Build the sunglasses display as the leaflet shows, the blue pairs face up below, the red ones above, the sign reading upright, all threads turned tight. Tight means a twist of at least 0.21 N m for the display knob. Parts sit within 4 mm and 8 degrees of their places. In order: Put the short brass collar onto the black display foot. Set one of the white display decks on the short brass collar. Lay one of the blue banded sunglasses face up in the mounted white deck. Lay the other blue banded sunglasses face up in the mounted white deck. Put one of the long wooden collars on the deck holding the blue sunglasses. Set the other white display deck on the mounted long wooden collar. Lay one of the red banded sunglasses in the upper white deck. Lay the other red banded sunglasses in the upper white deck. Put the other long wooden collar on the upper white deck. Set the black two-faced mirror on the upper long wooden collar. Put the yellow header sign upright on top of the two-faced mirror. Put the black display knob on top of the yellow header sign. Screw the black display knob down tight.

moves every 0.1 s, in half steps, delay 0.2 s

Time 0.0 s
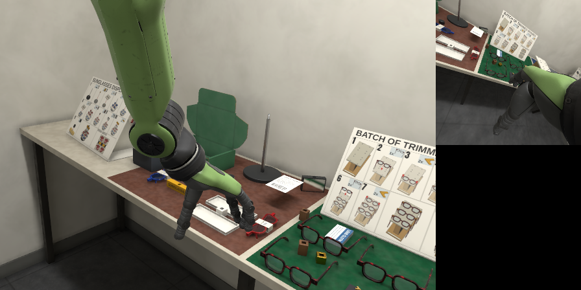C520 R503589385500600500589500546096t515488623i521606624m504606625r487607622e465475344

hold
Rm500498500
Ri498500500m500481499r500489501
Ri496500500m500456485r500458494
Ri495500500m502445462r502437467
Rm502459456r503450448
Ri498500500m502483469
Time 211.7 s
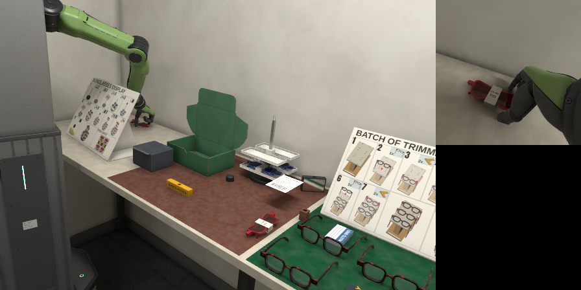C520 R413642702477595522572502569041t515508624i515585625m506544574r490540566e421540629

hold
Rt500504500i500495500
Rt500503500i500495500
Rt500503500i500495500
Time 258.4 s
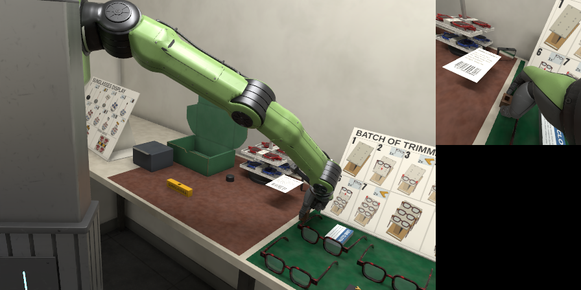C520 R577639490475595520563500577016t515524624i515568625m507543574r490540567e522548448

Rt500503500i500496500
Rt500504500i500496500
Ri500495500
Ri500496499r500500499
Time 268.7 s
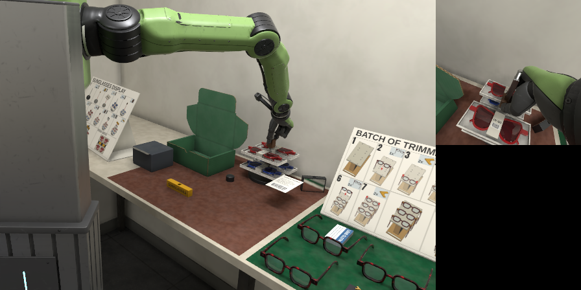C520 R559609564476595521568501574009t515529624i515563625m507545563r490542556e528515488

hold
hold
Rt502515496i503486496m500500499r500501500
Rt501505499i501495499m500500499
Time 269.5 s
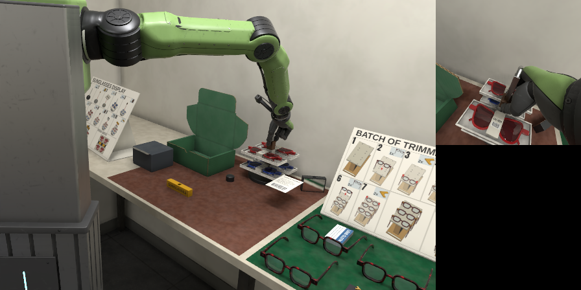C520 R559609564476595521568501574011t515528624i516564626m507544563r490542556e528514488

Rt500489500i500512500m500499504r500499504
Rt500485500i500516500m499500506r500499505
Rm499500506r500500507
Rm500500506r500499506
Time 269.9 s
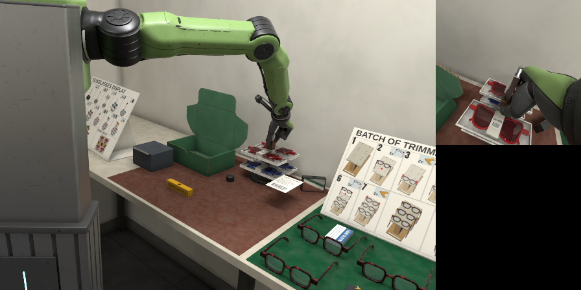C520 R559609564476595521568501574027t515518624i515576626m507544567r490541559e528514488

hold
Rm500500503
Rr500500501
hold
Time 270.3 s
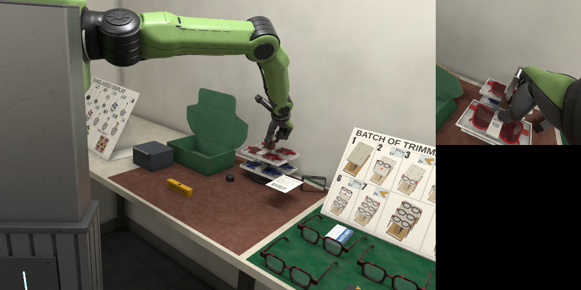C520 R559609564476595521568501574037t515511624i515583626m506544573r490540565e528514488

hold
R500496500
R500484500e500486500
R500474500e500476500
R497476500e500476500
R497488500e500488500
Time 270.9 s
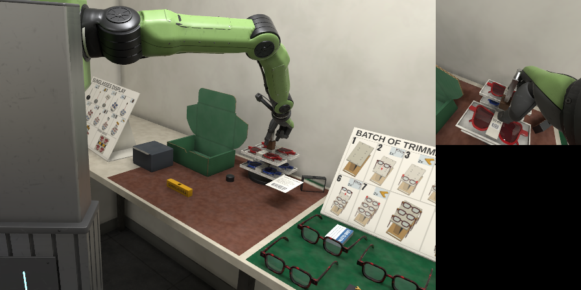C520 R559606564476595521568501574038t515511624i515583626m506544574r490540566e528512488

hold
hold
hold
hold
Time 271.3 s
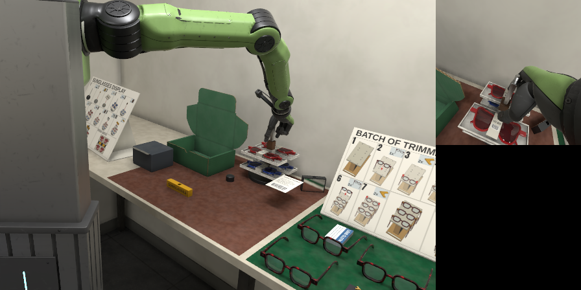C520 R559604564476595521568501574038t515511624i515583626m506544574r490540566e528510488

R511496488503502503500
R524494478507502507500
R529496467509498511500
R525502460507494513500
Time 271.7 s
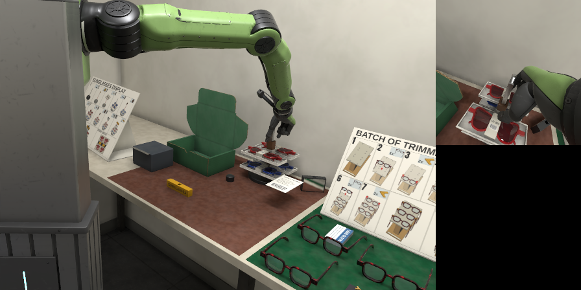C520 R561604563475594523568501573038t515511624i515583626m506544574r490540566e528511487

R505518463502496507500
R484534471499498501500
R471542478497500497500
R471540484499504496500
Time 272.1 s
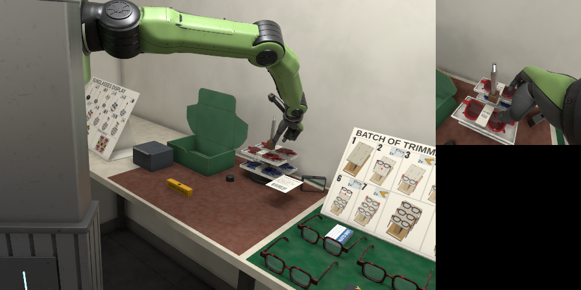C520 R563607554468591525566502575038t515511624i515583626m506544574r490540566e530517477

R479532488500504494500
R484522490
R487514493500502497500
R490510496
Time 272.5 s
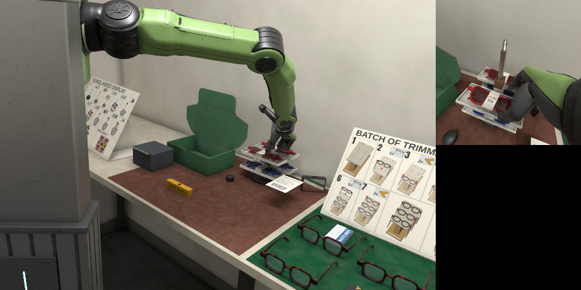C520 R558614551472593525568501574038t515511624i515583626m506544574r490540566e531521474

hold
hold
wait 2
Rt500504500i500497500
Rt500505500i500496500
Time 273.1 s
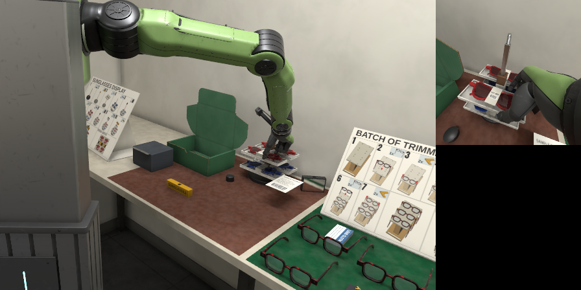C520 R557616551473593525568500573038t515511624i515583626m506544574r490540566e531521473

Ri500496500
Rt500504500i500495500
Rt500504500i500495500
Ri500494500
Rt500504500i500494500
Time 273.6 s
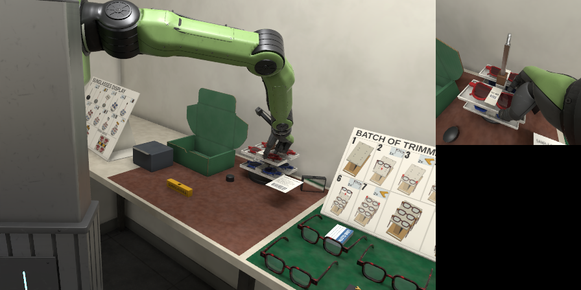C520 R557616551473593525568500573029t515516624i516577626m506544574r490540566e531521473

Rt500499500i500498500
Rt500504500i500495499r500500499
Rt500506499i500494498m500500497r500500497
Rt500508499i500494499
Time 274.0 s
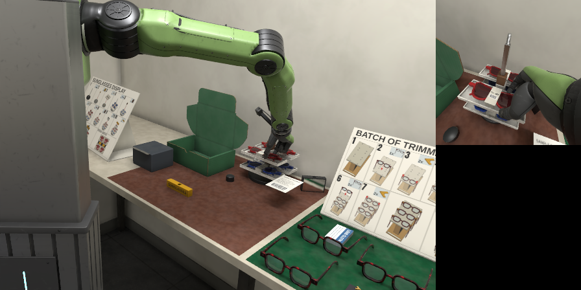C520 R557616551473593525568500573027t515517625i515574626m506544574r490540566e531521473

Rm500500497r500500497
Rm500500497r500500497
Ri501493499m500500497
Rm500500497r500501498
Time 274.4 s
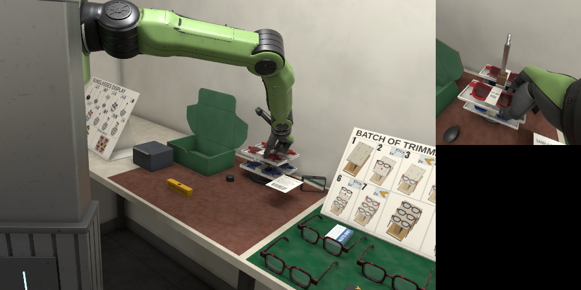C520 R557616551473593525568500573025t515518624i515573626m506544570r490540562e531521473

hold
R501500499
R501500499499500501500
R503500497
hold
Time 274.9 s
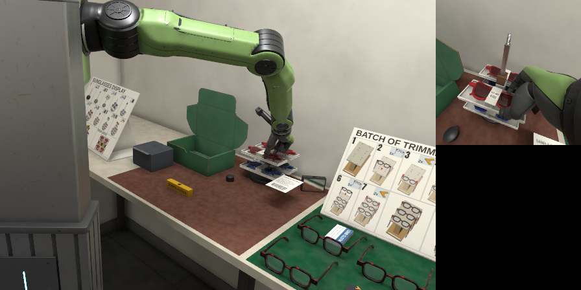C520 R557616551473593525568500573025t515518624i515573626m506544567r490541560e531521473

R501500499
hold
hold
hold
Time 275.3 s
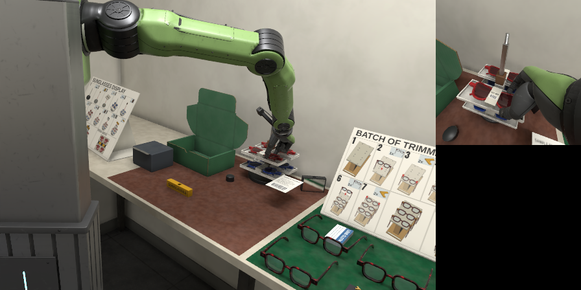C520 R558616550472593525568501573025t515518624i515573626m506544567r490541560e531521473

hold
Rt500505499i500495499m500500499r500501499
Rt500502500i500498500m500500499r500500499
Rt500499500i500501500m500500501r500499500
Rt500498500i500502500m500500501r500499501
Rt500497500i500503500r500500501
Rt500496500i500504500
Rt500494500i500508500m500500503r500500503
Rt500496500m500500505r500499504
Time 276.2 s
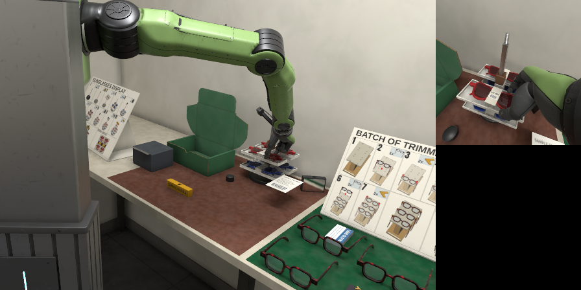C520 R558616550472593525568501573030t515515624i515576626m506544567r490541560e531521473

Rm500500505r500499504
Rm500500504r500500503
Rr500500502
hold
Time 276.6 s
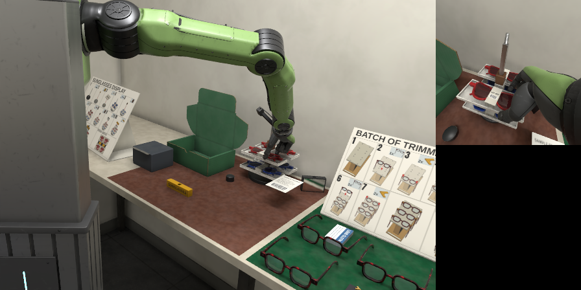C520 R558616550472593525568501573037t515511624i515583626m506544572r490540564e531521473

Rr500500501
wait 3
R517478511499498501500
R537456525499500501500
R559454529501514490500
R573462523504528479500
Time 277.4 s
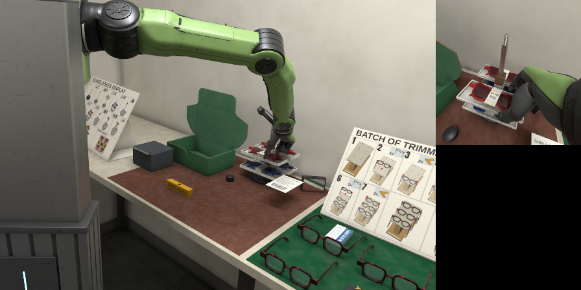C520 R559614551471593524568502573038t515511624i515583626m506544574r490540566e530520475

R572474509508536472500
R562484496511540469500
R548490485511540469500
R535490478509536470500
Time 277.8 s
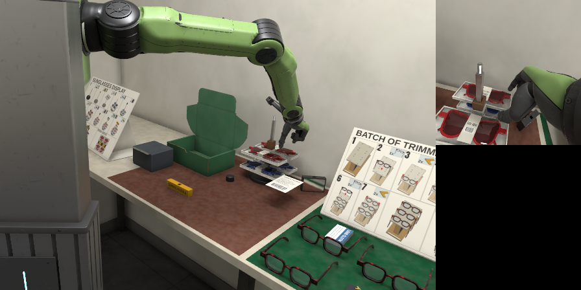C520 R574606556489594531579490560038t515511624i515583626m506544574r490540566e530516480

R521490478508530474500
R511488480507524479500
R505488480505522480500e502538458
R494486477505522480500e501518479
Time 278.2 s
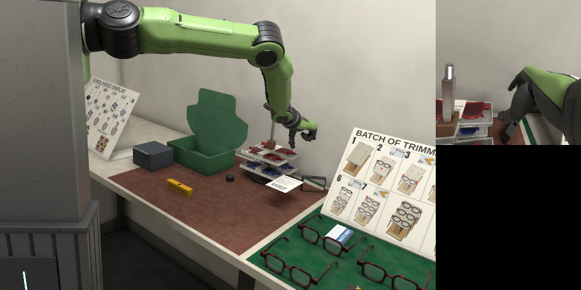C520 R584603552518591537588468536038t515511624i515583626m506544574r490540566e530517478

R477482478505524477500e500488514
R452476498502516480500e499486516
R427476518501504487500
R426480531500494497500
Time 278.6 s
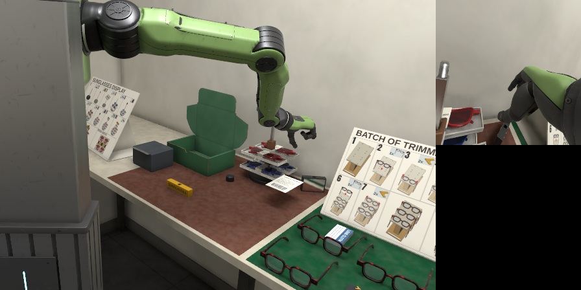C520 R583600547539585536586453519038t515511624i515583626m506544574r490540566e530519476

R438486538497484503500
R464494529499486504500
hold
R497500503
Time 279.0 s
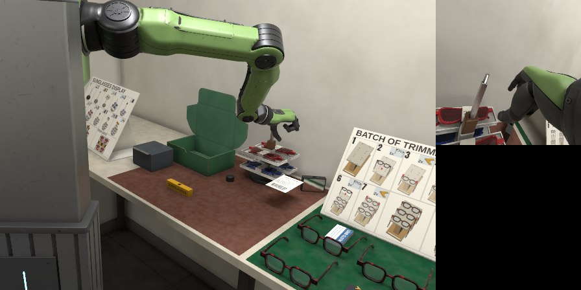C520 R567595554540583538583450523038t515511624i515583626m506544574r490540566e530517478

R500500500
hold
hold
hold
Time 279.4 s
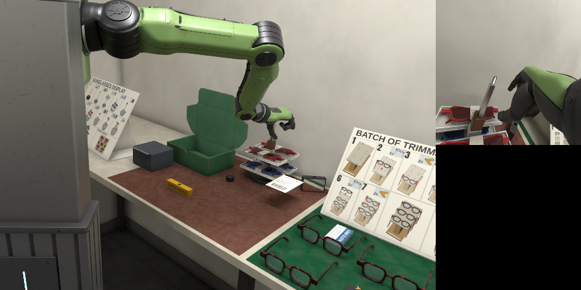C520 R567596555539584538583450524038t515511624i515583626m506544574r490540566e530517478

B500500493
B500500479
B500500462
R501500496 B500500447
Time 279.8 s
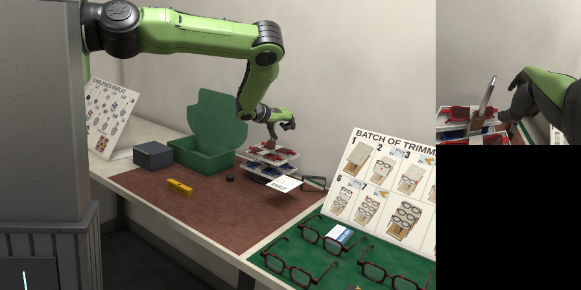C520 R567596554539584538584450523038t515511624i515583626m506544574r490540566e530517478

B500500438
R501500498500500500500 B500500434
B500500435
B500500441
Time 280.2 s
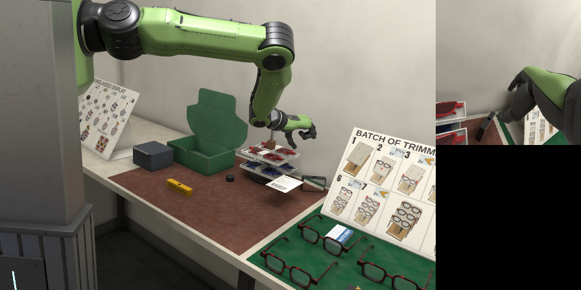C520 R584596524545584531586450508038t515511624i515583626m506544574r490540566e535517452

B500500452
B500500466
R499498502 B500500482
R498498504
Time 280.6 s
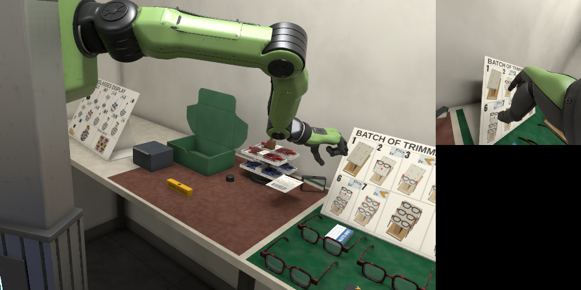C520 R595596495549584523587450495038t515511624i515583626m506544574r490540566e534517435

hold
R497500501
hold
hold
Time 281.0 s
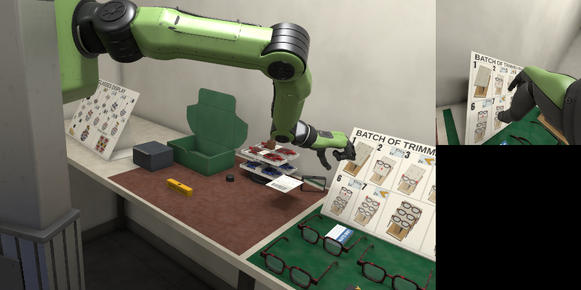C520 R596596490550584522586450492038t515511624i515583626m506544574r490540566e534517431

hold
R500506500e500506500
R500520500e500520500
R499534502e501532503
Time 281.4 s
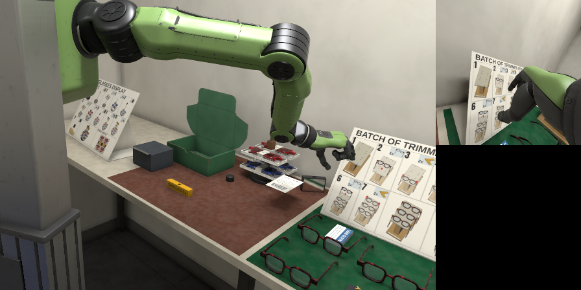C520 R596596490550584522586450492038t515511624i515583626m506544574r490540566e534517431

R499546502e502534510
R499548502e501538507
R501538503e498550490
R500522500e497538486
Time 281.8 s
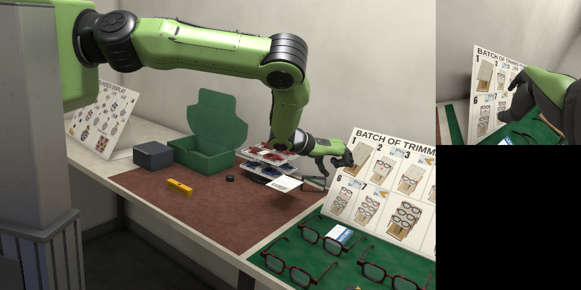C520 R596603490550584522586450492038t515511624i515583626m506544574r490540566e534522432

Re500512496
hold
hold
hold
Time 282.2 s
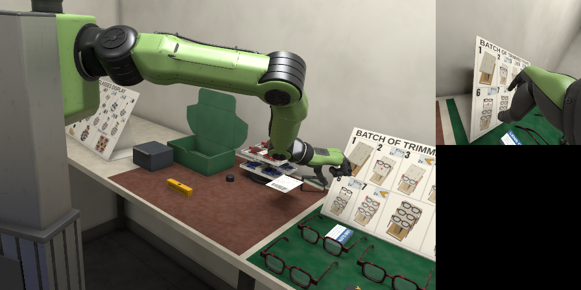C520 R596608490550584522586450492038t515511624i515583626m506544574r490540566e534530431

hold
R484490502507510499500t500492500i500508500
R466480507514520497500t500484500i500516500
R454472517517528501500t500481499i500520498
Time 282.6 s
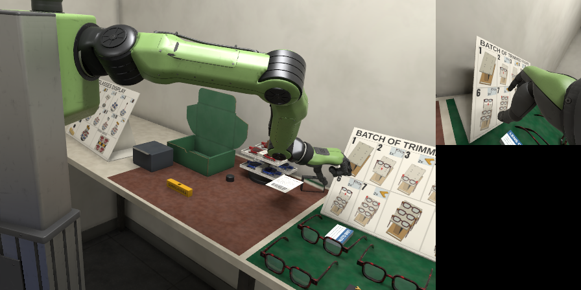C520 R596608490550584522586450492038t515511624i515583626m506544574r490540566e534529431

R445468527518530503500t500485499
R443468543513528510500
R447470554508524517500
R456476564503518523500
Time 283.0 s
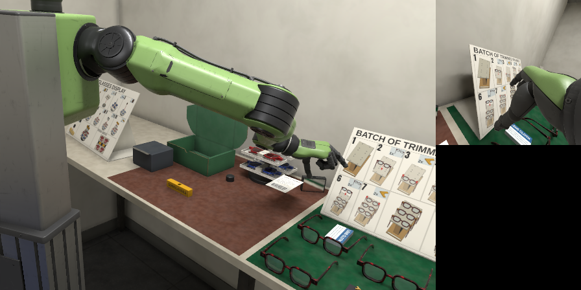C520 R585602494553582521583455467069t515490624i515604624m506544574r490540566e527554424

R465482572496508529500
R485494583493496532500
R504506588491486531500
R525526591491476527500
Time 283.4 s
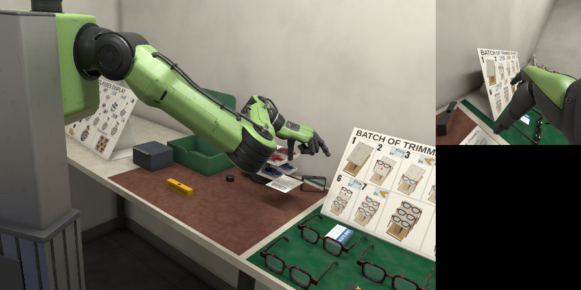C520 R575598509538591516586471459071t515489623i515605624m506544574r490540566e520574442

R542544585491470522500
R551562569491470516500
R554572551493472510500
R548572531496476505500
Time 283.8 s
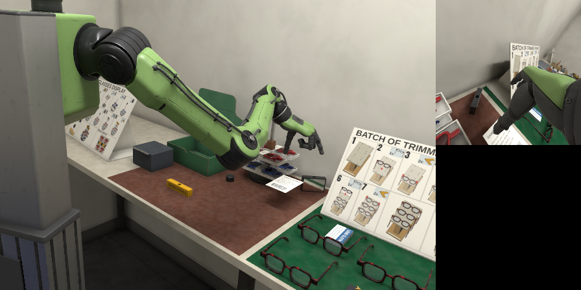C520 R581605528516598513596487477071t515489623i515605624m506544574r490540566e516578464

R537560516497482501500
R520536504499490497500
hold
R502502494501500498500
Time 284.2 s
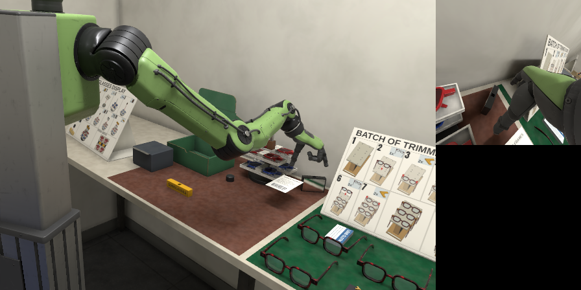C520 R589618535510599511599491492071t515489623i515605624m506544574r490540566e515578471

hold
R501500498
hold
hold
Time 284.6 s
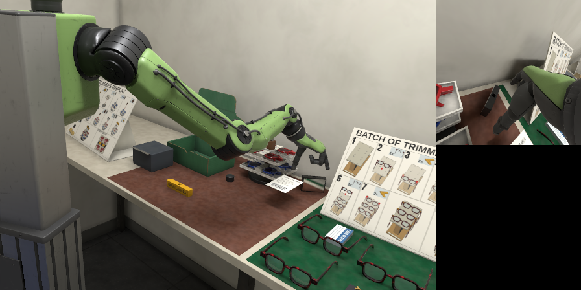C520 R590620534511599512599490493071t515489623i515605624m506544574r490540566e515578471

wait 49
R509510510504498502500
R520520519506498502500
R525532524510498502500
R525540524512498503500
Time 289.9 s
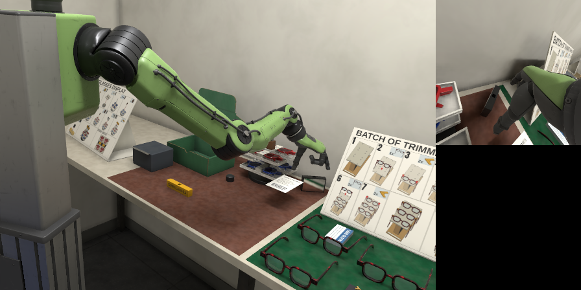C520 R591620535510599513599490494071t515489623i515605624m506544574r490540566e514577472

R521542518510498502500
R514538513508498501500
R506530507506498501500
R501518503504498500500
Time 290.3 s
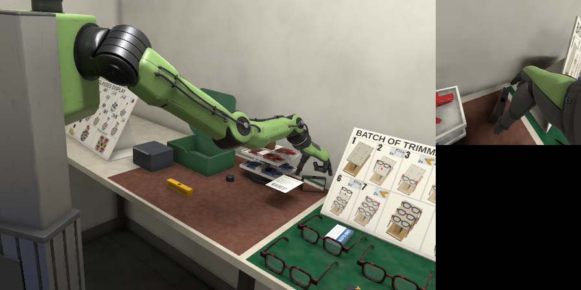C520 R596630541507598521600494495071t515489623i515605624m506544574r490540566e514572482

R500508500503500499500
R501502498
hold
hold
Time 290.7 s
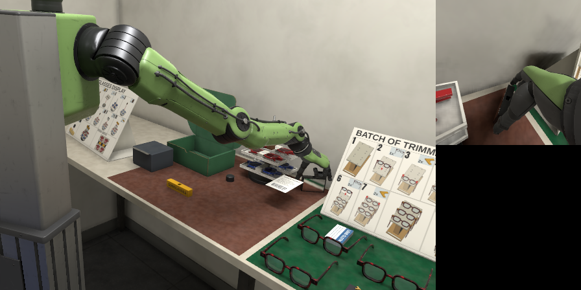C520 R597633542507597524600494496071t515489623i515605624m506544574r490540566e514571483

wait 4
Rt500508501i500491502
Rt500509501i500490501
Ri500491501
Rt500505500i500495500
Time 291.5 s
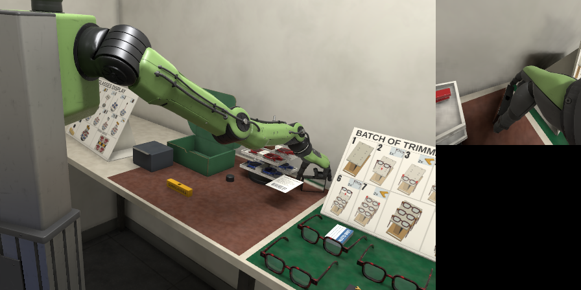C520 R597633541507597524600494496064t515493624i515600625m506544574r490540566e514571483

Rt500505500i500499500
Rt500508501i500492501r500500499
Rt500515501i501483501m500500497r500500497
Rt500521501i501476500
Rt501521501m500500497r500500497
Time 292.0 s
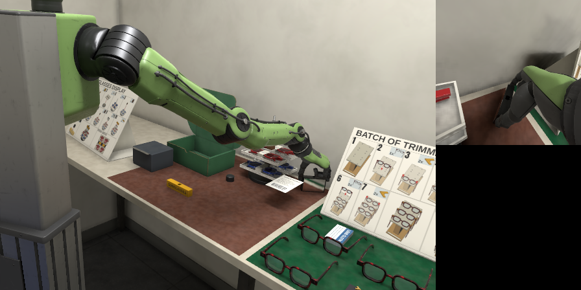C520 R597633541507597524600494496055t515499624i515594625m506544574r490540566e514571483

Rt501523501i501477500m500500497r500500497
Rt501523500m500500497
Rm500500497r500500497
hold
